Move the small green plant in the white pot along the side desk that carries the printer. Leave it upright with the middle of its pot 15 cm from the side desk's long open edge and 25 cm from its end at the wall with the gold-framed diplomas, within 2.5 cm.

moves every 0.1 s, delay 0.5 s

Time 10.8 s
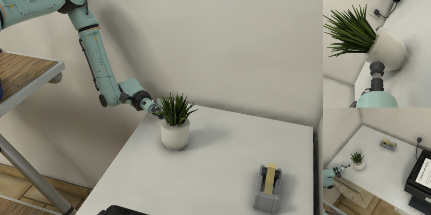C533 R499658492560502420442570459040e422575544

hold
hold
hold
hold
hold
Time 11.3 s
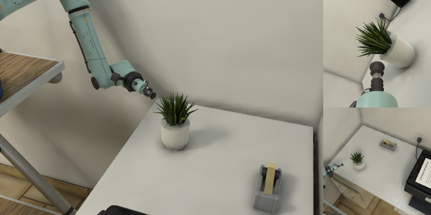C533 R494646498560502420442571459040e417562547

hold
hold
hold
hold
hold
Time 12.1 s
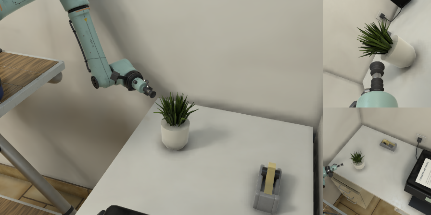C533 R494646498560502420442571459040e417562547

done
